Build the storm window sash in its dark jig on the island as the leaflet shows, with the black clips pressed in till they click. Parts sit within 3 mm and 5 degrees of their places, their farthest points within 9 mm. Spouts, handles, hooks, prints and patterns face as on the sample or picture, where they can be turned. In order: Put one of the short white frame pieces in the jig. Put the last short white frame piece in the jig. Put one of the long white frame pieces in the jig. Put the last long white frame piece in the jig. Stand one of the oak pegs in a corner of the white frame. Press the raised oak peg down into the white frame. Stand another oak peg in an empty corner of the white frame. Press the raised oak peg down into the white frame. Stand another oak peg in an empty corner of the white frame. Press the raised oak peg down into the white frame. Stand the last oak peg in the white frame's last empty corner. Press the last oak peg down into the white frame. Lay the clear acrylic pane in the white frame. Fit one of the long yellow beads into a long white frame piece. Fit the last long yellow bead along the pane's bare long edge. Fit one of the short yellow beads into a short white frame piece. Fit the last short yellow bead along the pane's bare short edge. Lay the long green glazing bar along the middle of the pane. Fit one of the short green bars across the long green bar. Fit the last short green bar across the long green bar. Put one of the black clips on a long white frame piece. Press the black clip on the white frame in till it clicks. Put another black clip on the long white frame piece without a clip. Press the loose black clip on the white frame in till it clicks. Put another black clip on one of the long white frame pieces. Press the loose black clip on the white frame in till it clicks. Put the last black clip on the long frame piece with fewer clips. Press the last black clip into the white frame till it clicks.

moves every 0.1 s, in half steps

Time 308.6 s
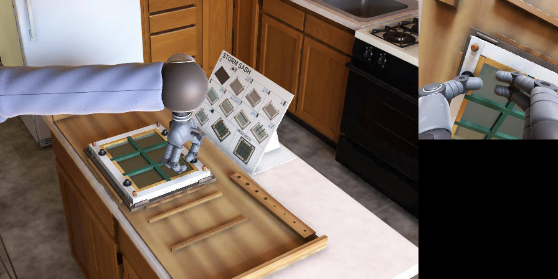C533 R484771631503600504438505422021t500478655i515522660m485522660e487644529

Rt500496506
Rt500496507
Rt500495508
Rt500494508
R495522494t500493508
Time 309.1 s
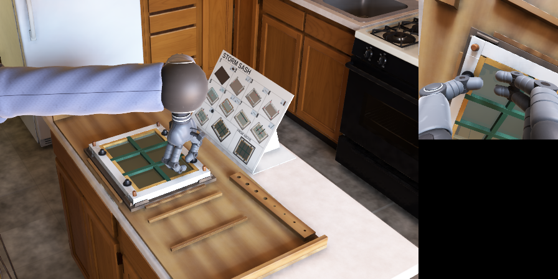C533 R484771631503600505438506422021t500479656i515522660m485522660e487644528

R495510494t500493508e499500524
R495488496t500493507e499486522
R497462498e498476516
R494436498
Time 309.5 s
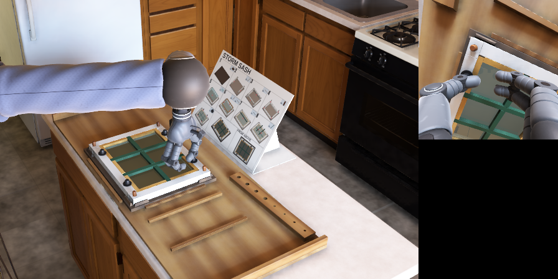C533 R484769630502600503438503422027t500473663i515522660m485522660e487640529

R483420493t500499497i500503500m500503500
R473416486t500492497i500512500m500512500
R469416485t500490502i500520512m500520512
R469418485t500482513i500520516m500519516e492454484
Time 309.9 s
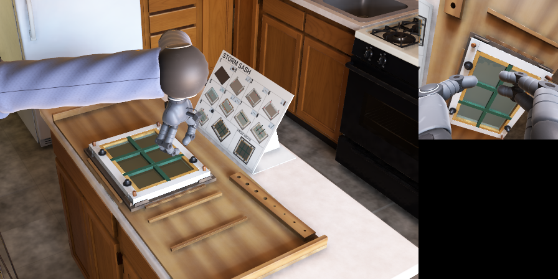C533 R480752628501600502438502422039t500467661i515529661m485529661e486631524

R472422484t500474514i500524514m500524514e490452483
R475428487t500471510i500524507m500524507e487438488
R477440488t500471503i500525502m500525502e482424497
R483456493t500473500i500529501m500529501e484438501
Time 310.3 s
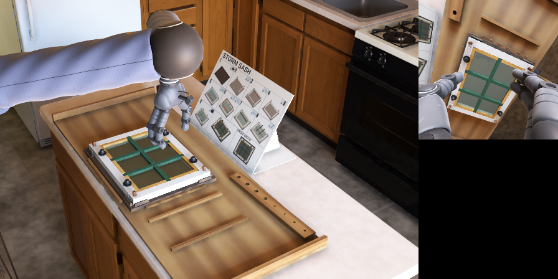C533 R474734624501600501438501422110t500431678i515564678m485564678e483616521

R488474496t500481500i500522501m500522501e490464500
R494488498t500489501i500514501m500514501
Rt500495500i500508499m500508499
Rt500495499
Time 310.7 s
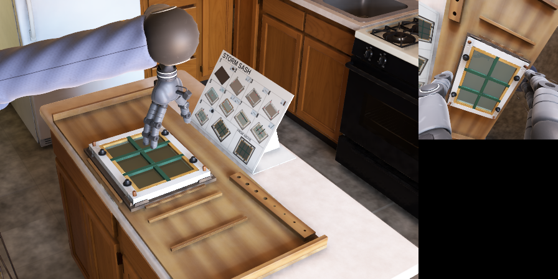C533 R473731624500600501438501421152t500412678i515587679m485587679e481611521

hold
hold
Rm500501500
hold
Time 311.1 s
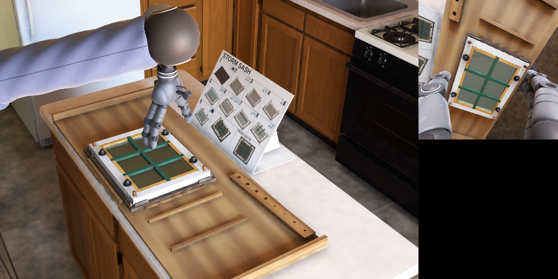C533 R473731624500600501438501421152t500408676i515590678m485590678e481611521

hold
hold
hold
hold
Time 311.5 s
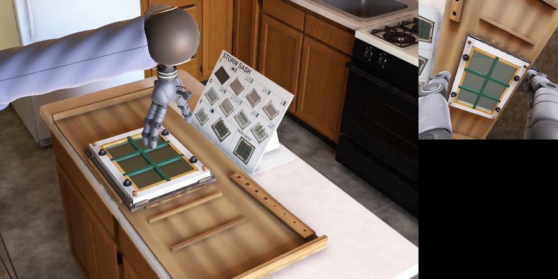C533 R473731624500600501438501421152t500408676i515590678m485591678e481611521

hold
hold
hold
hold
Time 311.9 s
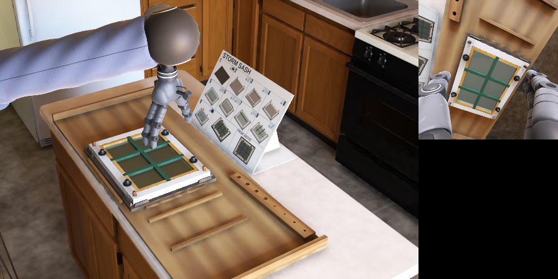C533 R473731624500600501438501421152t500408676i515590678m485591678e481611521

done
